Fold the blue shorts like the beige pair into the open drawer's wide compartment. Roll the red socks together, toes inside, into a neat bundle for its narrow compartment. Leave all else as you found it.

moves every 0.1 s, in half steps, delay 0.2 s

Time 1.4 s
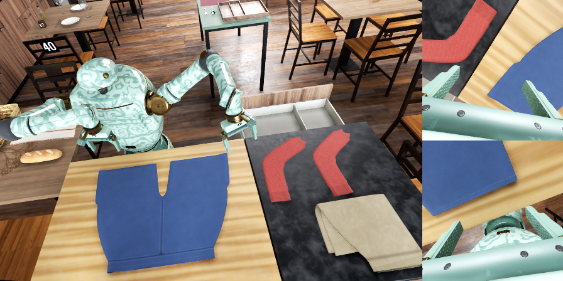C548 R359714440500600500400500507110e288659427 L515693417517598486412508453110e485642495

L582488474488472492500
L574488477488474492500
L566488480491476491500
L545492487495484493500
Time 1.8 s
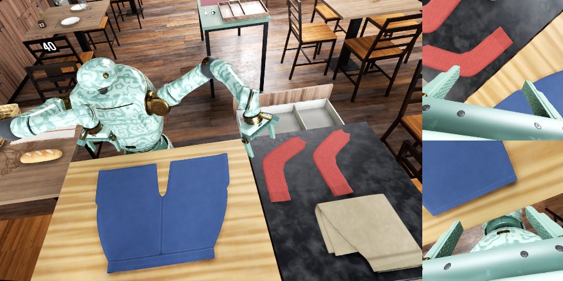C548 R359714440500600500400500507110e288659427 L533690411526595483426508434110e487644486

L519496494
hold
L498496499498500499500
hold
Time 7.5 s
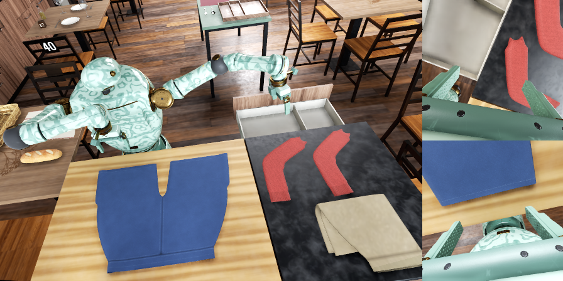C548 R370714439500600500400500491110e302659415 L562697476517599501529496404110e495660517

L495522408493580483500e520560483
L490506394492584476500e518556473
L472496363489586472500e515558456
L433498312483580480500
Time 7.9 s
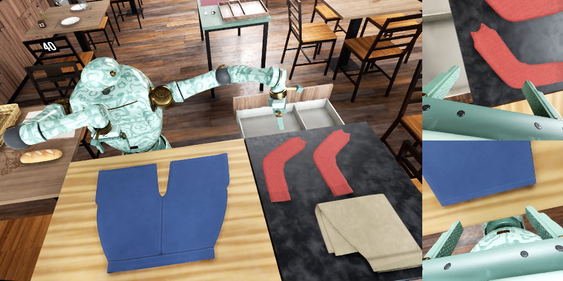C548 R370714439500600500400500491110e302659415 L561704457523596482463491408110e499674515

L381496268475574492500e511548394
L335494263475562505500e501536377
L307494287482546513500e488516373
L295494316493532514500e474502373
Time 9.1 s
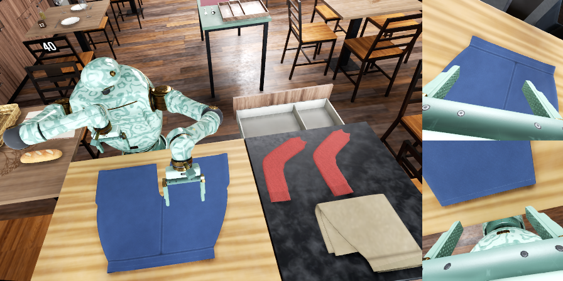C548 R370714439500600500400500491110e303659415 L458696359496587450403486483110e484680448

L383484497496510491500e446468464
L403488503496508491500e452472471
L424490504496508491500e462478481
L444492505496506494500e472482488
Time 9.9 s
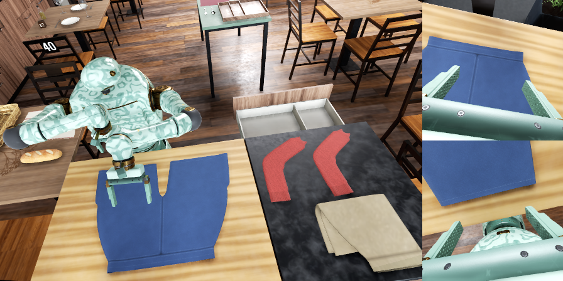C548 R370714439500600500400500491110e303659415 L413691357502584446400500496110e463668433

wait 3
L501498503
hold
hold
R486506493500500500460 L484510479498498499460
R471512486500500500460 L466524456496498500460
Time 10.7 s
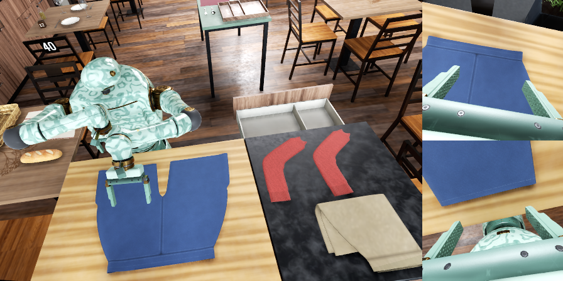C548 R370714439500600500400500491110e302659415 L413691357502584446400500496110e463668433

R461518480500500500460 L454538444494498499460
R461522480500500500475 L454544441492496498476
R461528480 L454552441492496498500
R460532478 L454558441491498500500
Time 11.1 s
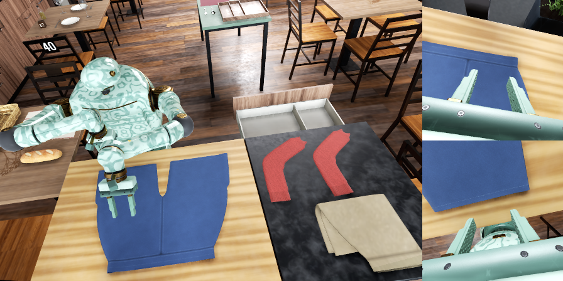C548 R363717436500600500400500491048e296661414 L405697347503582443400500494046e455671429

R462536477 L456564444489498499500
R466538478 L461570449489496499500
R467540481 L466572456491496500500
R471542483 L470572462492498498500
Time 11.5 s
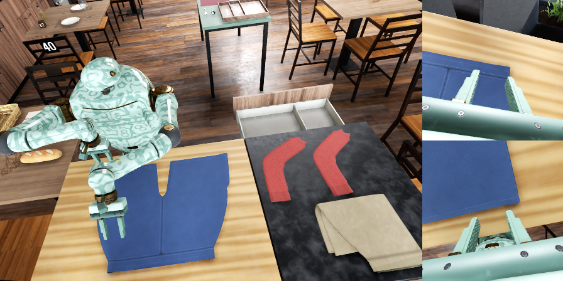C548 R355725431500600501400500491047e286666415 L396711335505579439400500492046e442679423

R475544483 L475574470492500498500
R480546486 L481574475
R484544487497500501500 L485572481496500500500
R487536489 L488562487496500500500
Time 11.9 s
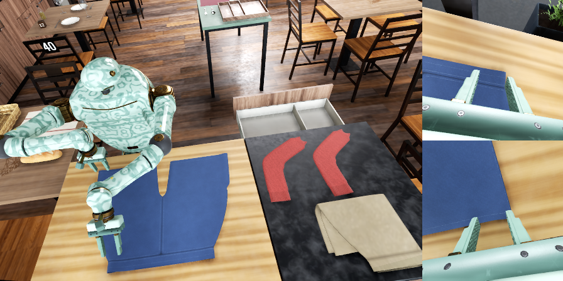C548 R349735427500600501400500491047e279671415 L390727327507576435400501490046e431688420

R493520496 L494536495
L498510499
L502498501498500499500
hold
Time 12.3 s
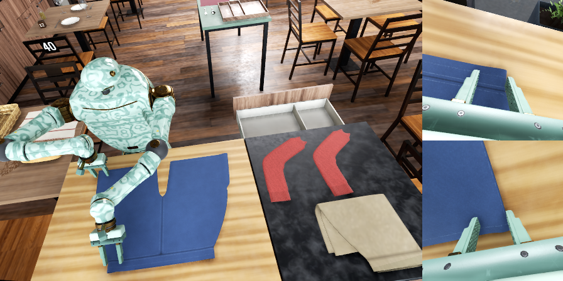C548 R346741425500600500400500491047e277675415 L387738324507575434400500490046e425695420

R500500500
hold
R502502501 L499502502
R502506501 L500508500
R500508500 L500510500e500498500
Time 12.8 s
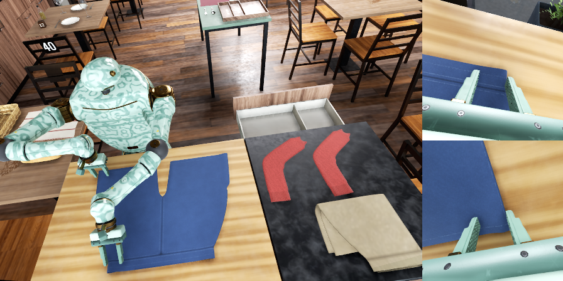C548 R346741425500600500400500491047e277676415 L388738324507574433400500490046e426695420

R500508500 L499510502
R501508503 L499508502
R501508503 L499510502
R502508501 L500510500
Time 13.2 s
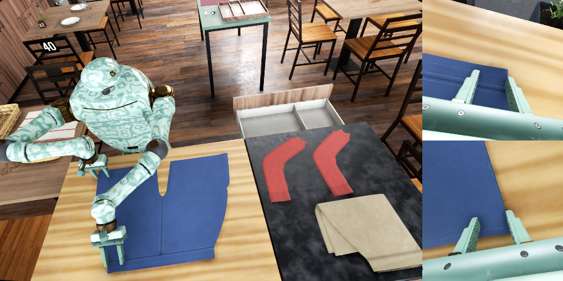C548 R347743425500600500400500491047e277677415 L388740324507574433400500490046e425695420

R502508501 L500510500
R499498502 L499496502
hold
R500500500500500500497
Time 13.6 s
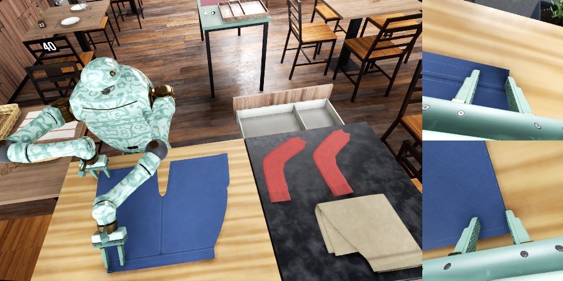C548 R347744425500600499400500491046e277677414 L387742324507574433400500490046e425696420

R500500500500500500509
hold
hold
hold
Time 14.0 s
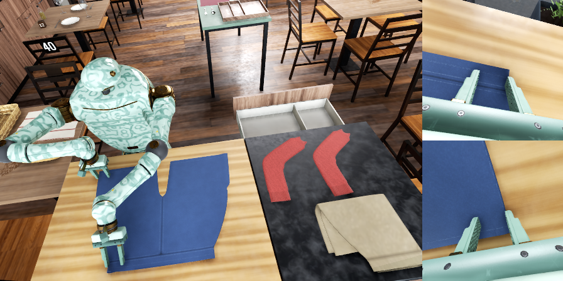C548 R347744425500600500400500491044e277677415 L387742324507574433400500490046e425696420

R499502502 L500502500
L500504500
R500504500 L499506502
L501506503
hold
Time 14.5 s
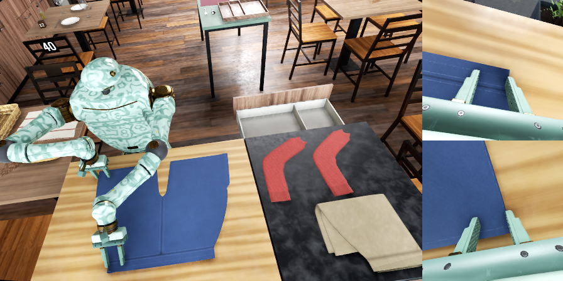C548 R347744425500600500400500491046e277677415 L387742324507574433400500490046e425696420

L500506500
hold
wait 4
R500504500502500501492 L500508500502500501492
L500506500
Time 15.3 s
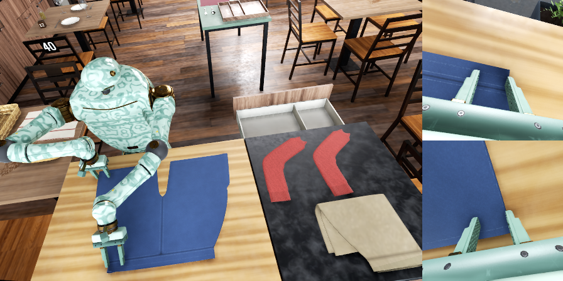C548 R347744425501600500400501491046e277678415 L387742324507574433400500490046e425696420

R500506500499500502492 L499506502502500501492
hold
R497504501501500503492 L500506500500500500492
hold
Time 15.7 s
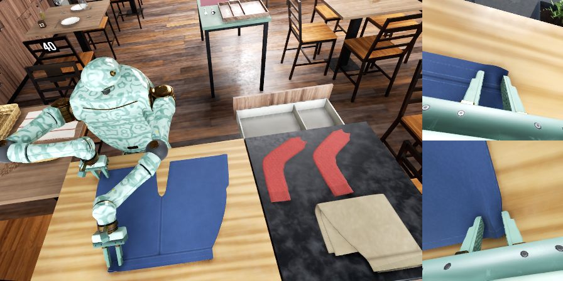C548 R347744425501600500400501491033e277678415 L387742324507574433400500490031e425696420

R497504501500500500492 L502506501502500501492
hold
R499506502501500503492 L500506500502500501493
R499504502501500503500
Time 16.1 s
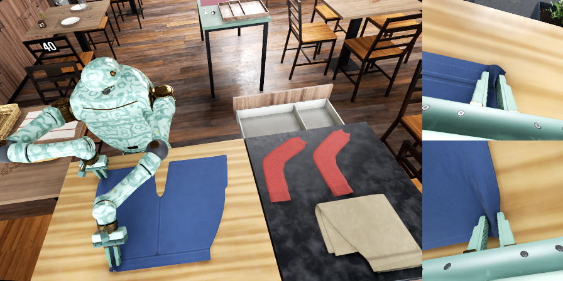C548 R347744425500600500400500491018e277678415 L387742324507574433400500490016e425696420

R497504501500500500496 L500508500500500500497
R497506501500500500500
R499506502502500501497 L502506501
R499504502
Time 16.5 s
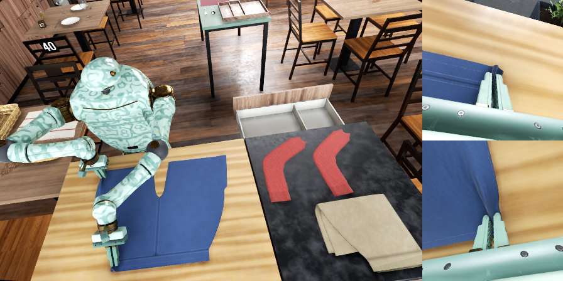C548 R347744425501600500400501491006e277678415 L387742324506574433400500490005e425697420

L501506498503500499497
hold
hold
R499506502
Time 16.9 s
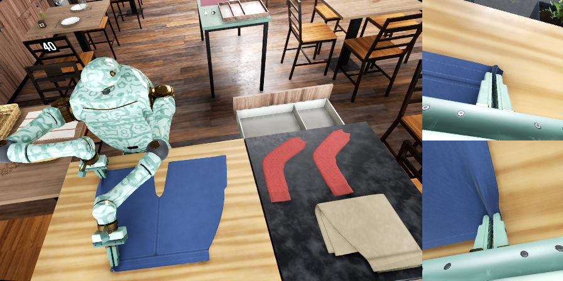C548 R347744425500600500400500491005e277678415 L387742324506574433400500491005e425696420

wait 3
L502508501
hold
R499504502 L500506500
hold
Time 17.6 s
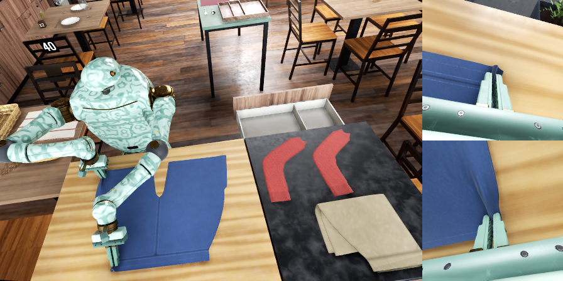C548 R347744425500600500400500491005e277678415 L387742324506574433400500491005e425696420

hold
R499506502
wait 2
R502488501 L504498500500500504500
R505468503 L508488502501500507500
R512454504 L513476502500500509500
R515448505 L513470502499500511500
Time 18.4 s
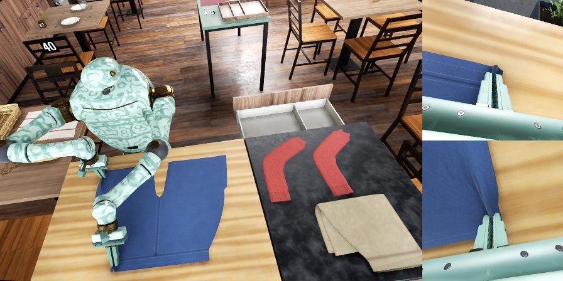C548 R347743425500600500400500491005e277677415 L387742324506574433400499491005e426696420

R518444504 L513470502498500513500
R522444505 L514470503498500513500
R527444505 L516468504498500513500
R530444504 L519468503499500515500
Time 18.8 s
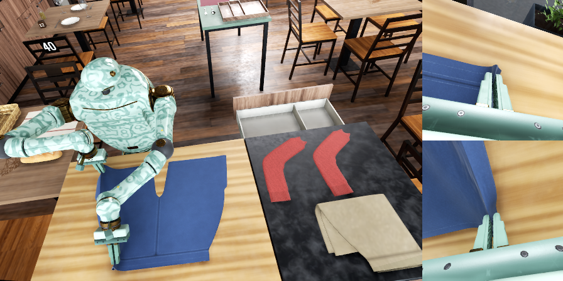C548 R350732425500600500400500491005e280670415 L390737324500574433401491491005e432695420

R533446505 L519468503498500517500
R535448506 L521470504498500517500
R538450505 L522472505499500515500
R540452505 L521472504499500515500
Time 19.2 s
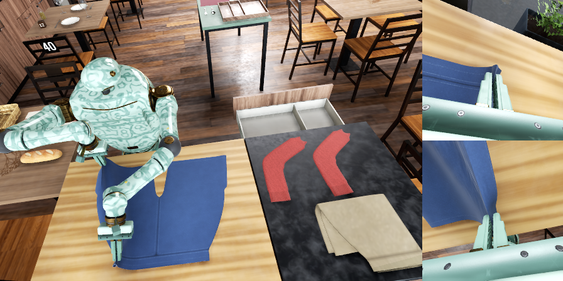C548 R357720426500600500400500491005e286663415 L394730325492573432402480491005e440693422

R542456505 L521474504497500514500
R540460505 L521476504497500514500
R538466505500498500500 L519478503498500513500
R531472505 L516482504499500511500
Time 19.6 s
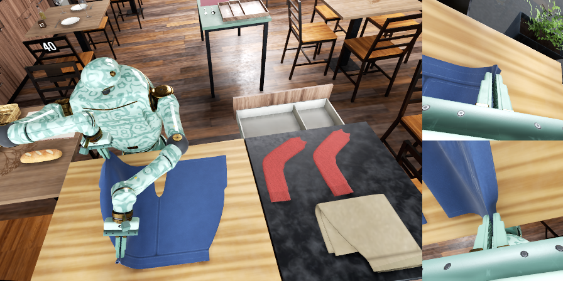C548 R364711426500600500400500491005e295656417 L398724326484571432405471491005e448692423

R519484503 L510490503
L502496501
hold
R499500502
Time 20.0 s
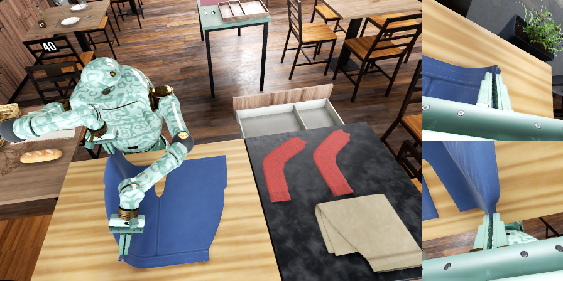C548 R372704427500600500400500490005e302652418 L402720326478569431408462491005e452692425

hold
hold
hold
R501498503
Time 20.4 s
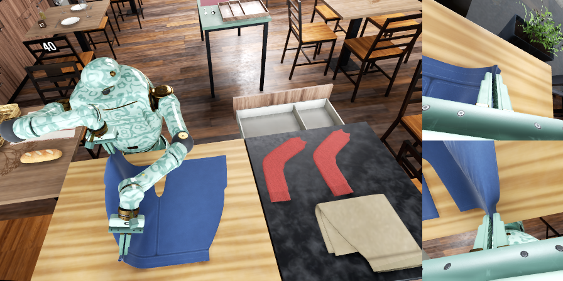C548 R372704427500600500400500490005e302653418 L402720326478569431408463491005e452692425

hold
hold
hold
hold
